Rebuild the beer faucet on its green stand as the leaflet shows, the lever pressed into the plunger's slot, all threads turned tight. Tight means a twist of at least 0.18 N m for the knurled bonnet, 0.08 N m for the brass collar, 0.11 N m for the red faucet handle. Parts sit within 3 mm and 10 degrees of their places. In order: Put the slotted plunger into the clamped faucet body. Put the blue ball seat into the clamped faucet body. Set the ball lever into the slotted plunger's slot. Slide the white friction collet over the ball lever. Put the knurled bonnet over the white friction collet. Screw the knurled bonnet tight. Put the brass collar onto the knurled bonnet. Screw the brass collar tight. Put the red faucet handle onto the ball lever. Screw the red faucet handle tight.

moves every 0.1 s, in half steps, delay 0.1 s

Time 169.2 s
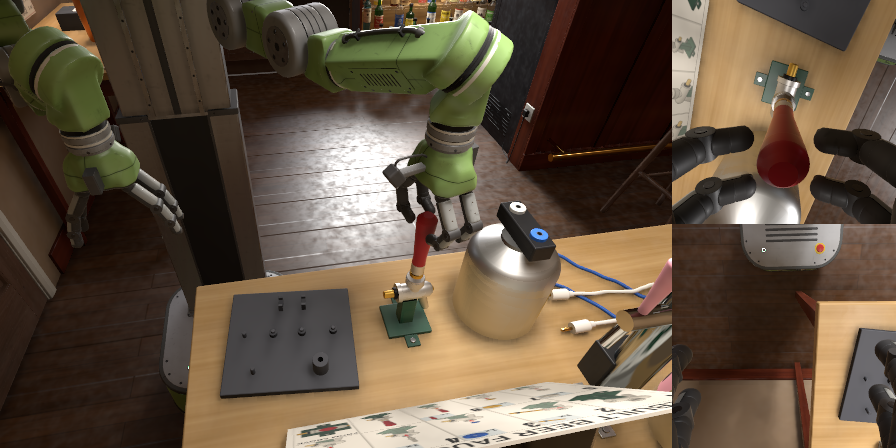C542 R418615370500600500598500520126t518426647i518574647m482574647r482426647e368575425 L536609362499600500447500585037t518526631i518473630m482474630r482526631e486559419

L494500513500392500500
L489498512501390499500
L485498511501392499500
L483498507500392500500
L482498503500390500500
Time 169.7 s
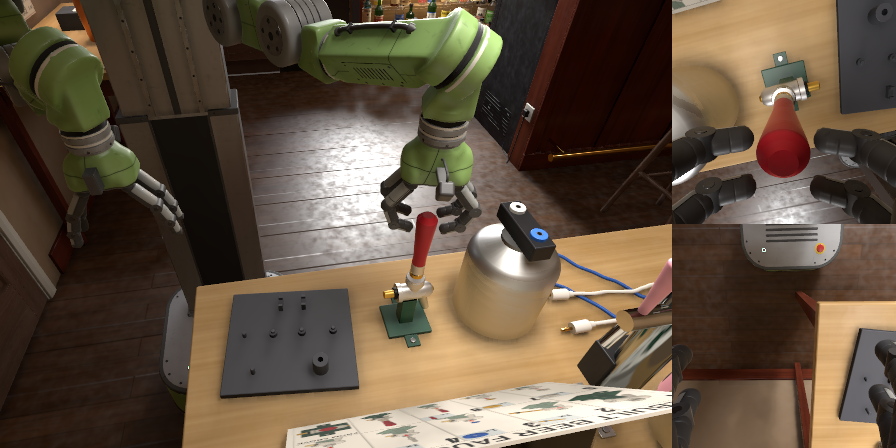C542 R418615370500600500598500520126t518426647i518574647m482574647r482426647e368575425 L534609365500600500400500498037t518526631i518473630m482474630r482526631e484556422

L483498498500394500500
L487500497500414500500
L491498498500440500500
L496498499500468500500
L497498500
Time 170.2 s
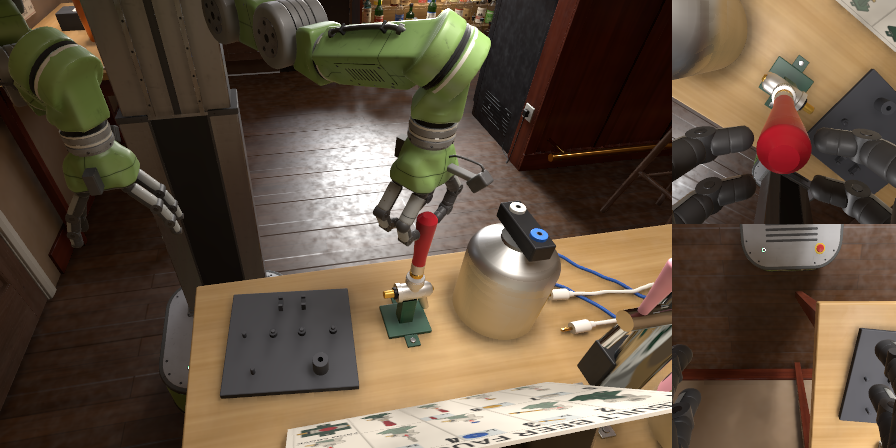C542 R418615370500600500598500520126t518426647i518574647m482574647r482426647e368575425 L531609364500600500430500428037t518526631i518473630m482474630r482526631e482557423

L499498501500498500500
hold
hold
Lt500498500i500503500m500503500r500497500
Lt500492500i500508500m500508500r500492500e500516500
Lt500489500i500512500m500512500r500488500e500518500
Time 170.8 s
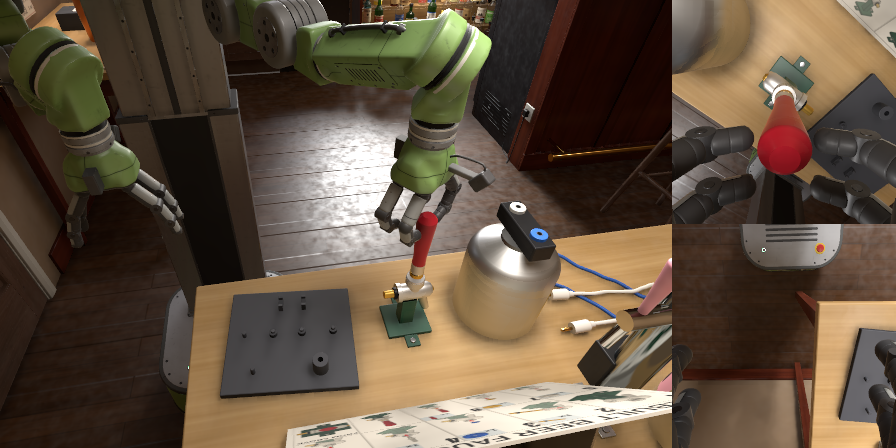C542 R418615370500600500598500520126t518426647i518574647m482574647r482426647e368575425 L531609364500600500432500427036t518526631i518473630m482474630r482526631e483557423

L497498503500502500500t500490500i500511500m500510500r500490500
L497498503t500505499i500499500m500505500r500495500e500516500
Lt500502498i500504498m500501499r500498499
Lt500497496i500511494m500506496r500494496
L499498501500504500500t500491496i500516492m500511493r500488493
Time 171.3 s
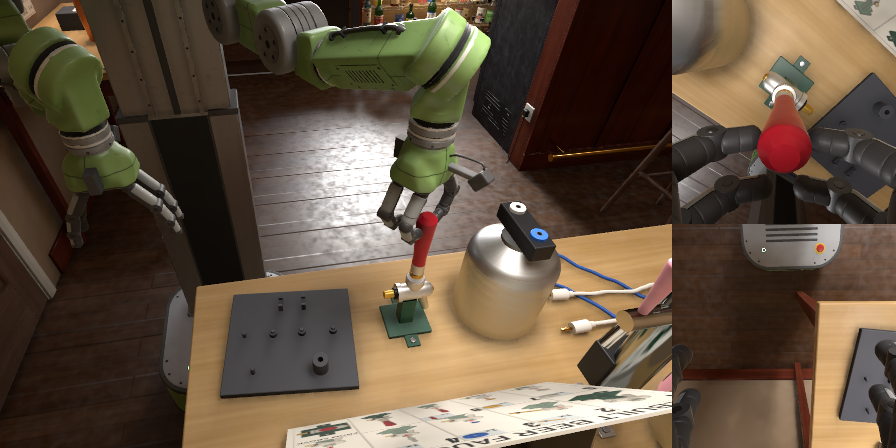C542 R418615370500600500598500520126t518426647i518574647m482574647r482426647e368575425 L531608364500600500431500427028t518523631i518479631m482485630r482515631e483560422

L500498503499522499500t500491495i500516491m500512493r500488492
L502498504499546499500t500488495i500518491m500511495r500489495
L507498507500576500500m500507498r500493498
L512496508500598500500i500519492
L513498506500606500500m500507497
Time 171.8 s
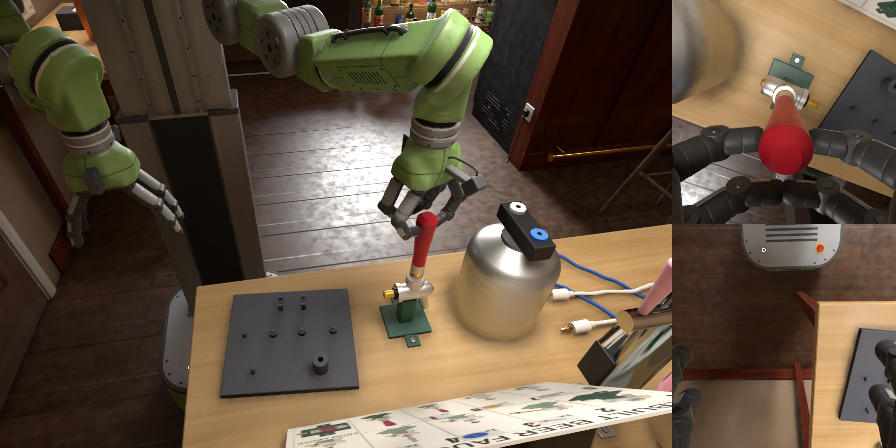C542 R418615370500600500598500520126t518426647i518574647m482574647r482426647e368575425 L532609365500600500411500455023t518520630i518481630m482493626r482506626e483561422

L513498501500608500500
L513498498500610500500
L512498495500610500500
L509498492500610500500
L508500491500608500500
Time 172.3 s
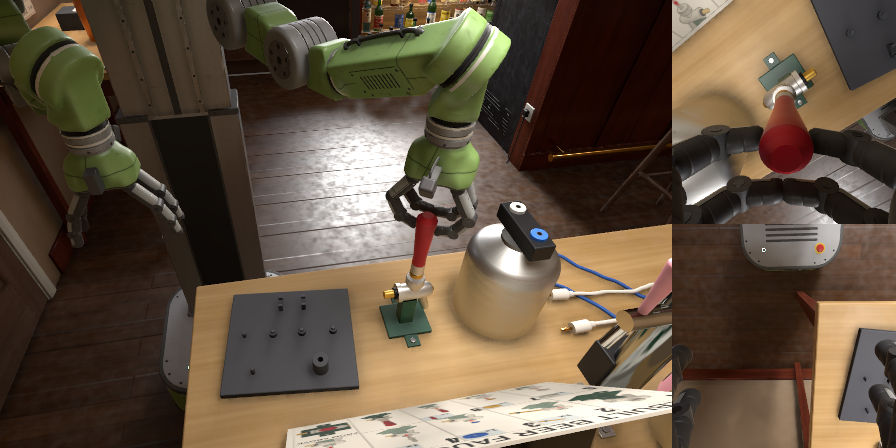C542 R418615370500600500598500520126t518426647i518574647m482574647r482426647e368575425 L536609364500600500415499553023t518520631i518481631m482493627r482506627e487565420

L505498488499608499500e511506488
L502498486499610499500i500518492m500506497r500494497
L499500486500610500500t500490495e506502487
L496498486500610500500e505496488
L492500488500608500500i500517491e501500490
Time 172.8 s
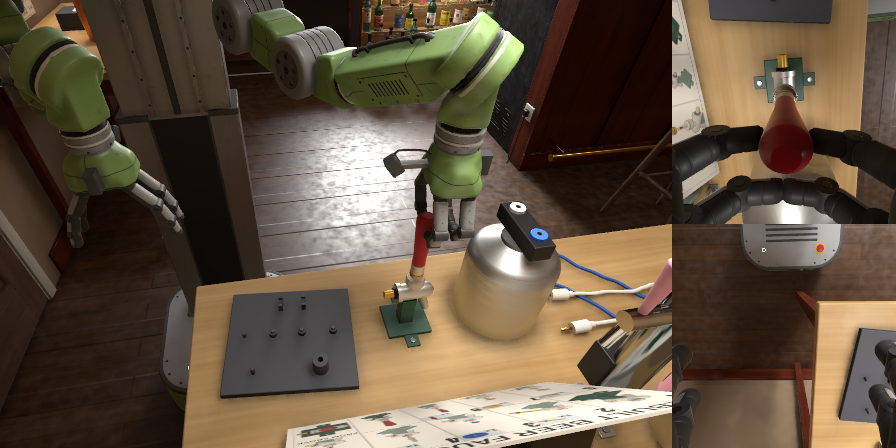C542 R418615370500600500598500520126t518426647i518574647m482574647r482426647e368575425 L538609360500600500503500600023t518520631i518481631m482493627r482506627e490567416

L489500488500610500500m500505497r500495497e499502492
L487498491500610500500e497502495
L485498492499608499500e494502498
L483498495499608499500
L482498500500610500500e492502501
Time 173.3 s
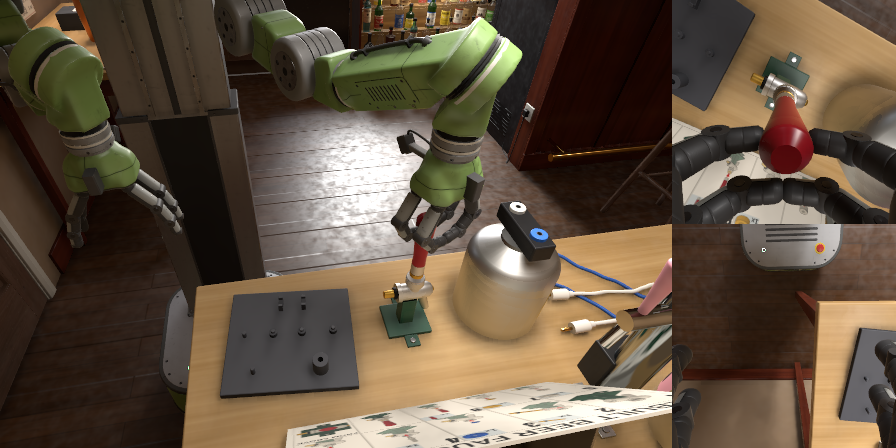C542 R418615370500600500598500520126t518426647i518574647m482574647r482426647e368575425 L536609356500600500587500549023t518520631i518481631m482493627r482506627e489567414

L480500501500610500500e492498503
Re501502499 L482500505500610500500e489498506
L484498509500610500500e491504508
L485498511499610501500e491502510
L485498511499610501500
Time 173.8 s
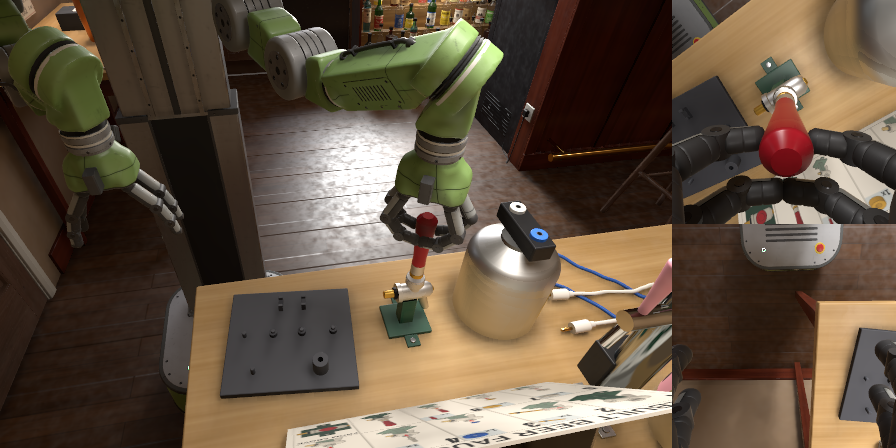C542 R418615370500600500598500520126t518426647i518574647m482574647r482426647e368575425 L532609357500600501587500450023t518521631i518481631m482493627r482506627e487568416

L485498511500606500500
L486498506500588500500
L483498504500564500500i499514493
L485498502500536500500t501491495m500504497r500496497
Li499513494m500504498
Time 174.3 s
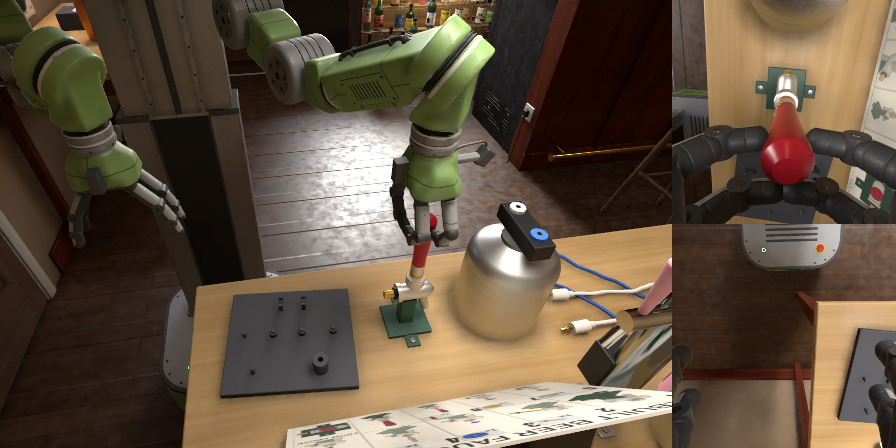C542 R419615370500600500598500520126t518426647i518574647m482574647r482426647e368575425 L531609360500600501519501402022t518521631i518482631m482493627r482506627e485570418

L490498499t500491496i499513494m500503498r500497498
hold
Lt500493497i500510496
Lt500498499i500504499m500501500r500499500
Lt500501500i500499500m500499500r500501500
Lt500501500
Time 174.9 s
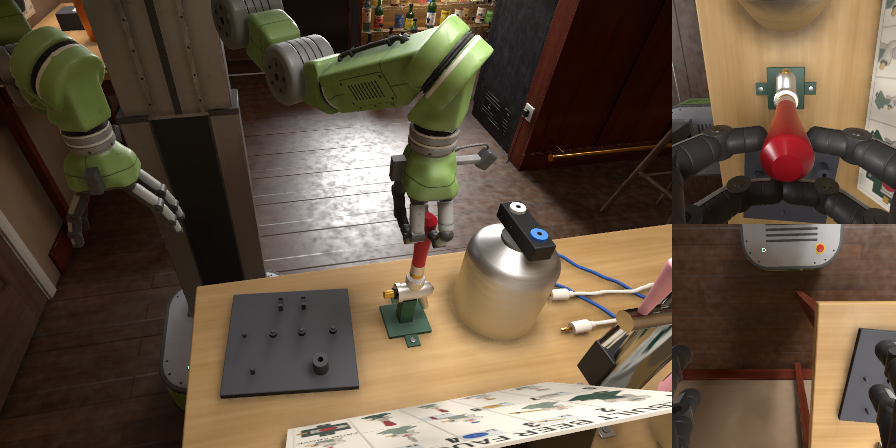C542 R418615370500600500598500520126t518426647i518574647m482574647r482426647e368575425 L530609360500600501514501401023t519521631i518482631m482493627r482506627e485571418

L491498498497494500500t500502500i500499500m500498500r500502500
L496498496499476499500t500502499i500499499m500497500r500503500
L500498494500454500500t500505499i500496499m500492501r500508501
L504498490500428500500t500507499i500491499m500484502r500516502
L508498488500406500500t500503500m500485502r500515502
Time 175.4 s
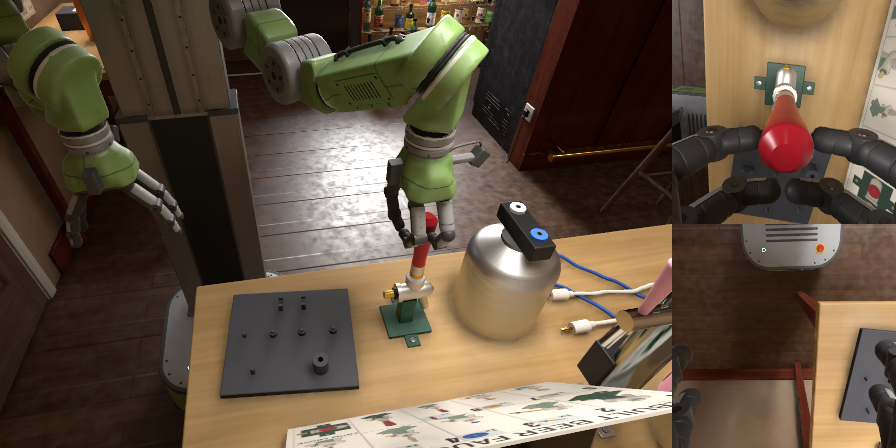C542 R418615370500600500598500520126t518426647i518574647m482574647r482426647e368575425 L529609359500600500531500405030t519525631i518478631m482489628r482510628e485570418

L509496490500396500500t500499500i500497500m500489502r500511502
L509496492500400500500i500501500
L508498497499418499500r500503501
L507498498499440499500
L501498501500468500500
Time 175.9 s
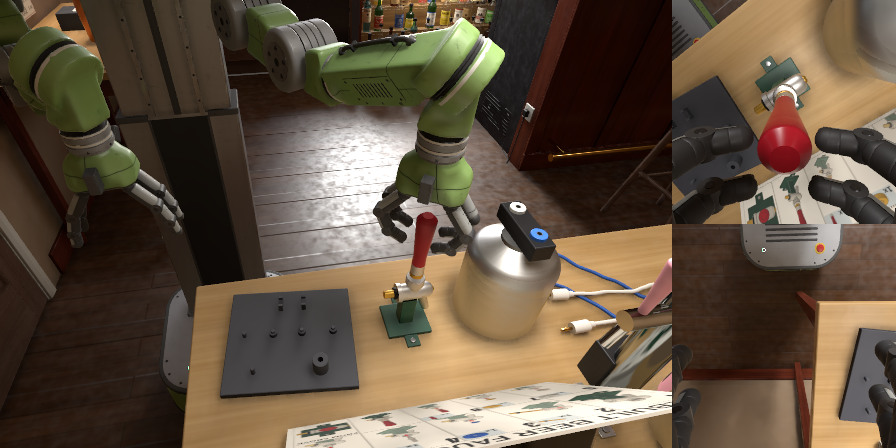C542 R418615370500600500598500520126t518426647i518574647m482574647r482426647e368575425 L532609356500600500593500463038t519526630i518473631m482474630r482525630e487564416

hold
hold
L499498501
Lt500497500i500503500m500502500r500497500
Lt500491500i500509500m500508500r500492500
Lt500488500i500512500m500512500r500488500
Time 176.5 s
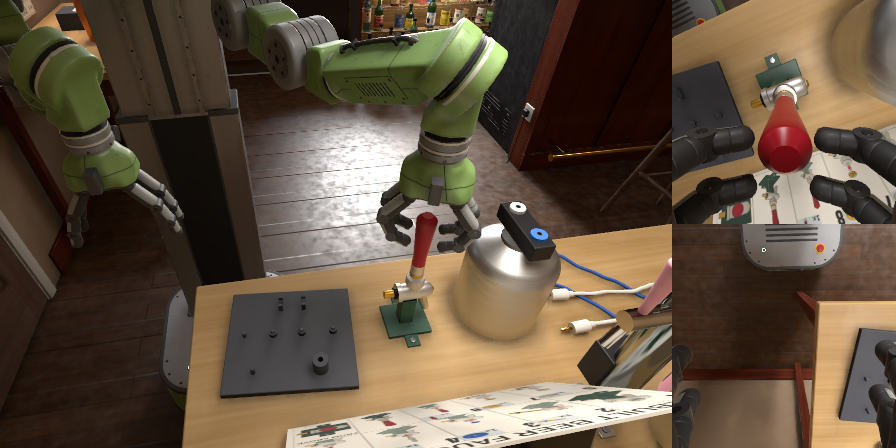C542 R418615370500600500598500520126t518426647i518574647m482574647r482426647e368575425 L533609356500600500597500477036t519526630i518474631m482474630r482526631e487563416

Lt500493500i500508500m500508500r500492500
Lt500501498i500503497m500501498r500499498
Lt500498496i500509493m500503496r500496495
Lt500493494i500515490m500509493r500491492
Li500513493m500509495r500491495
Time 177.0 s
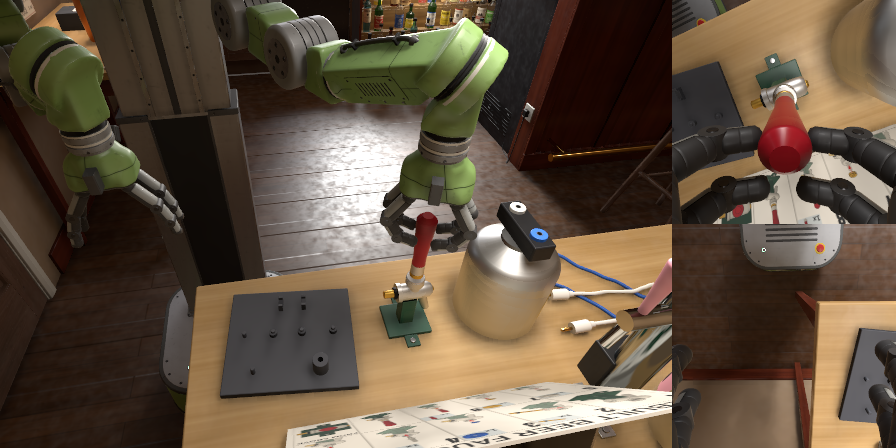C542 R418615370500600500598500520126t518426647i518574647m482574647r482426647e368575425 L533609356500600500597501477026t519521630i518480630m482484628r482516629e487563416

L499496501500504500500t499489496i500516493m500509497r500491497
L495496503500522500500t499488496r500494500
L490496505500544500500i500517493m500504500
L486498506500572500500
L485498508500596500500
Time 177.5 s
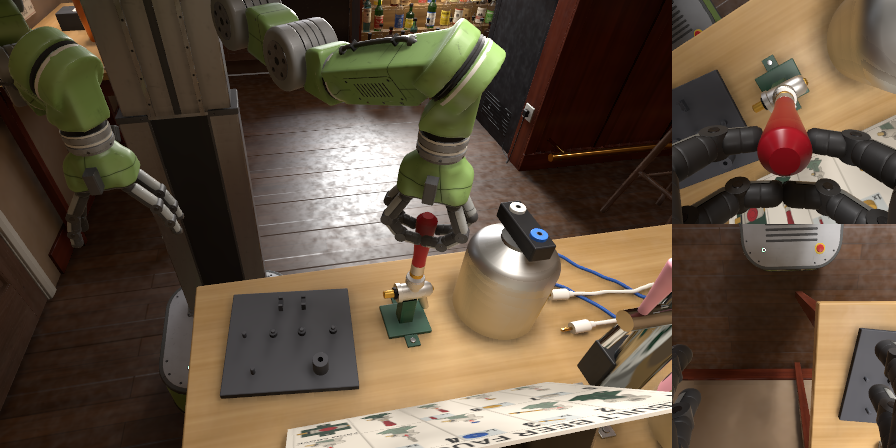C542 R418615370500600500598500520126t518426647i518574647m482574647r482426647e368575425 L532609357500600500592500461023t518520630i518480630m482493625r482506625e487564416

L482498508500606500500
L482500508500604500500
L482500505499586501500
L483500504499562501500
L486498504500534500500
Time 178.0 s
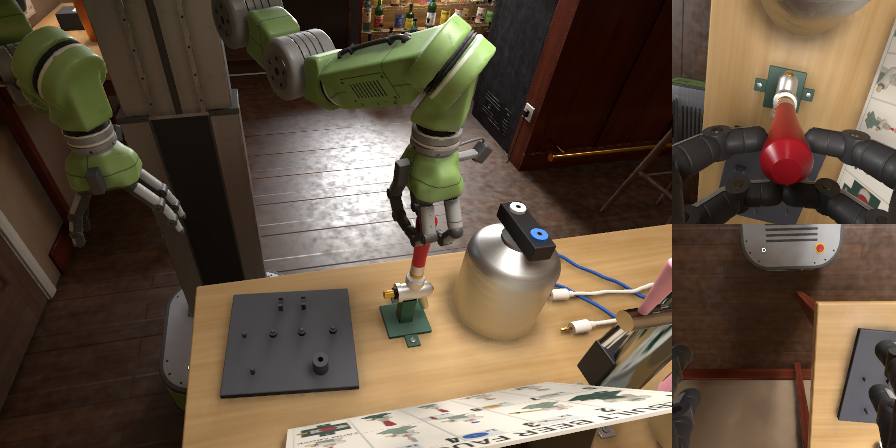C542 R419615370500600500598500520126t518426647i518574647m482574647r482426647e368575425 L531609360500600500529500404022t518520631i518482630m482493625r482506625e485569418

hold
L490500499500504500500
hold
hold
L489498501500520500500
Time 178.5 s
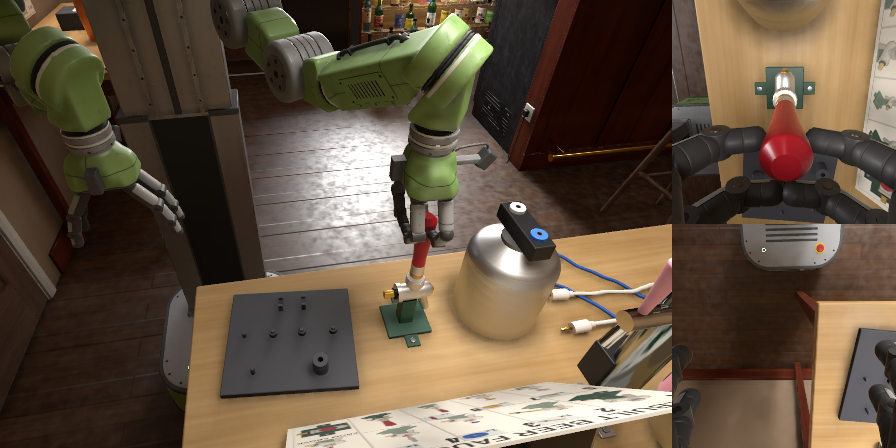C542 R418615370500600500598500520126t518426647i518574647m482574647r482426647e368575425 L531609360500600500514500401023t518520631i518481630m482493625r482506625e485570418

L488498505500540500500
L489498506500548500500
L491498508500546500500
L490498505500528500500
hold
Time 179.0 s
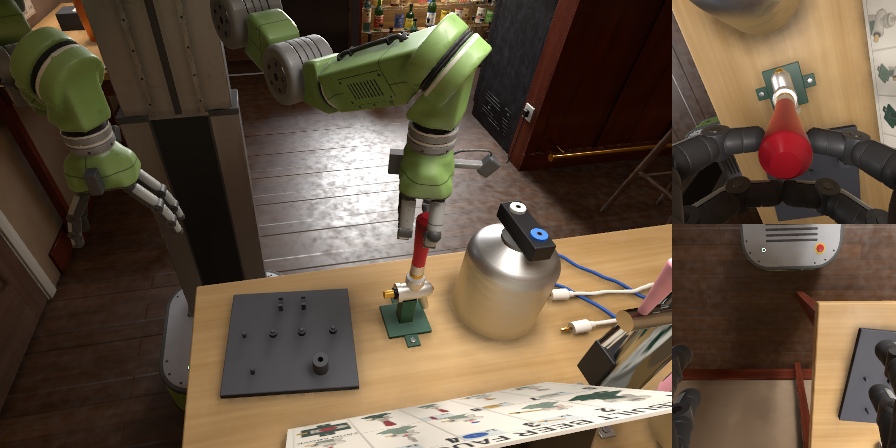C542 R418615370500600500598500520126t518426647i518574647m482574647r482426647e368575425 L530609361500600500484500401023t518520631i518481631m482493625r482506625e485571419

hold
Lt500491495i499513495m500502499
Lt500497499i500505499m500501500r500499500
Lt500501500i500500501m500499500r500501500
L493498502t500501500i500499500
L495490503t500502500i500499500m500498500r500502500
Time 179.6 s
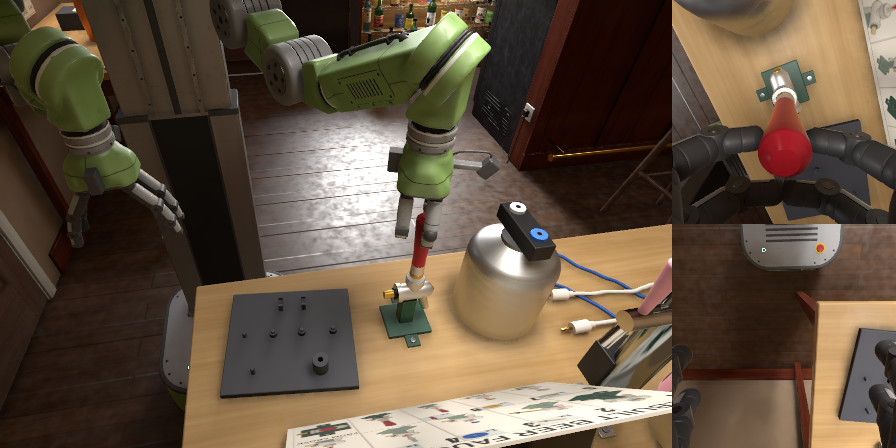C542 R418615370500600500598500520126t518426647i518574647m482574647r482426647e368575425 L530609361500600501480500402025t518521632i518480631m482493626r482507626e485571419

L496478502t500502499i500498499m500497500r500503500
L499456501t500505499i500495499m500492501r500508501
L500442506500494500500t500508500i500489498m500484503r500517503
L514442526500468500500t500505500i500491499m500485504r500516504
L530454548500442500500t500502500i500497500m500488504r500512504
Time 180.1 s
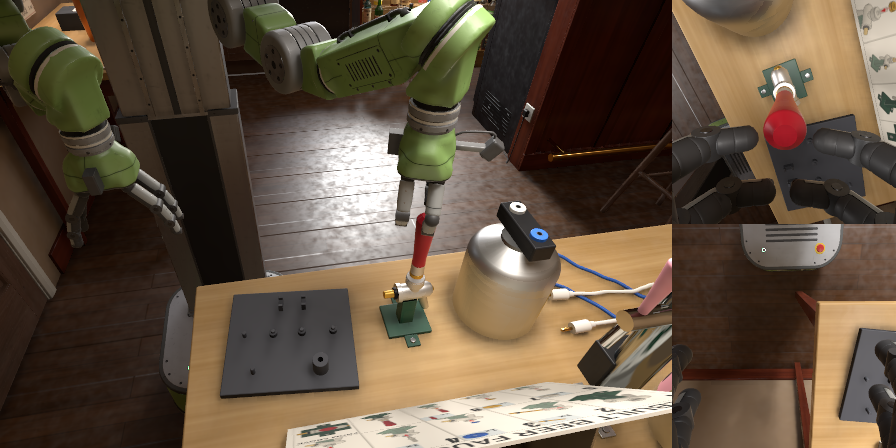C542 R418615370500600500598500520126t518426647i518574647m482574647r482426647e368575425 L530600362500600500481500402037t518527631i518474631m482485627r482515627e485565419

L548476569500422500500t500499499i500502500r500506502
L563494583500412500500r500503501
L566504582500414500500i500502500
L563508574501422499500m500499500e521510519
L552510559501438499500r500501500e521514513
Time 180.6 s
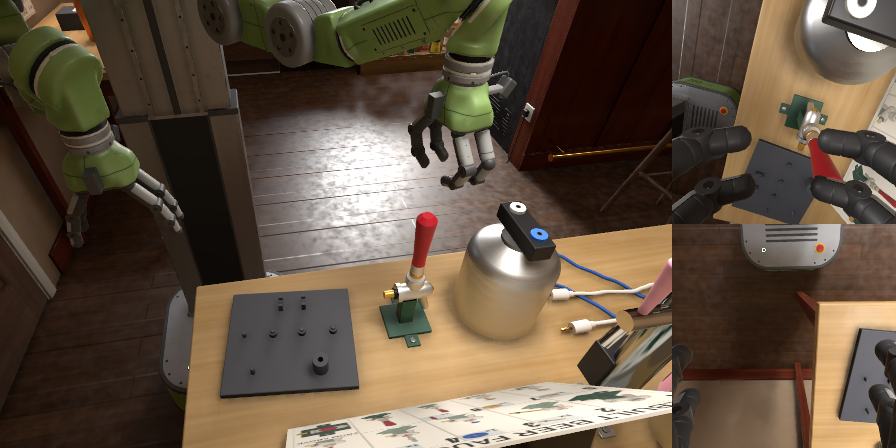C542 R418615371500600500598500520126t518426647i518574647m482574647r482426647e368575425 L544595380499600499550500414041t518528630i518472630m482473631r482527630e488557426

L541508547501458499500
L528504535501478499500
L515502522
L506500511
L499498504500500500500
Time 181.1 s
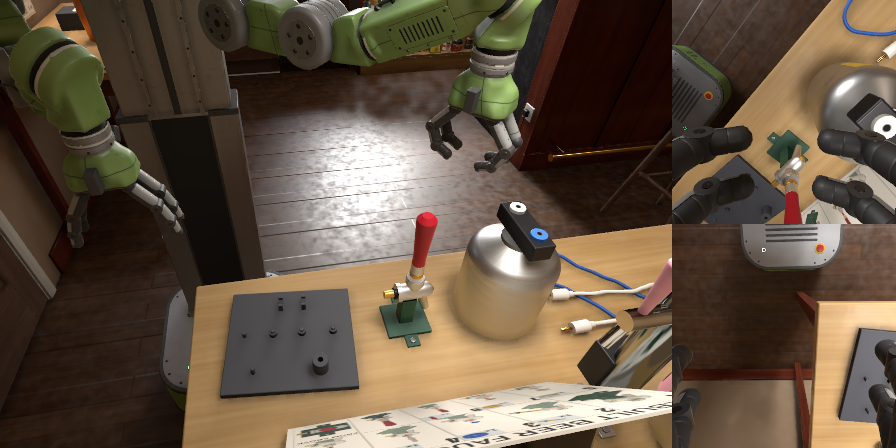C542 R418615370500600500598500520126t518426647i518574647m482574647r482426647e368576425 L554597391500600500577500436040t518528630i518472630m482472631r482528630e492559429

hold
hold
hold
hold
L497498503
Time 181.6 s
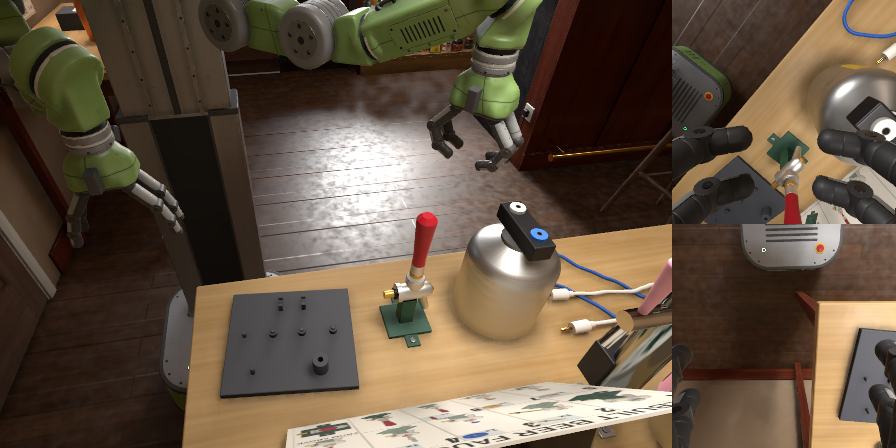C542 R418615370500600500598500520126t518426647i518574647m482574647r482426647e368576425 L555597392500600500577500436040t518528630i518472630m482472631r482528630e492559429

hold
hold
hold
hold
hold
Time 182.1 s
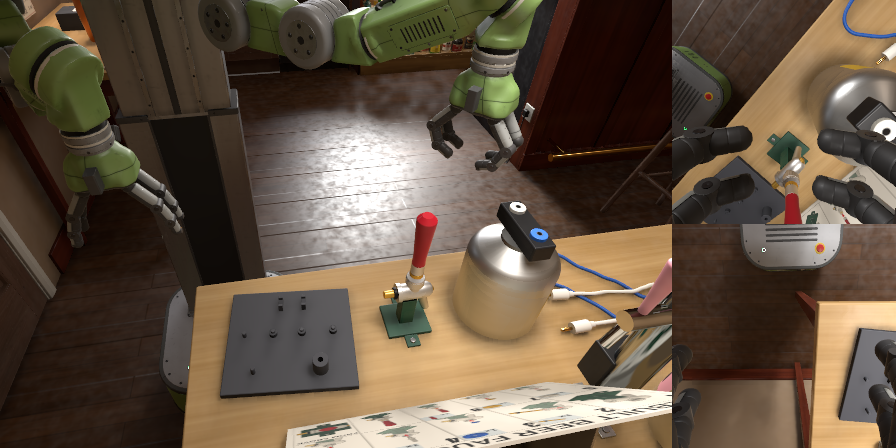C542 R418615370500600500598500520126t518426647i518574647m482574647r482426647e368576425 L555597392500600500577500436040t518528630i518472630m482472631r482528630e492559429

done
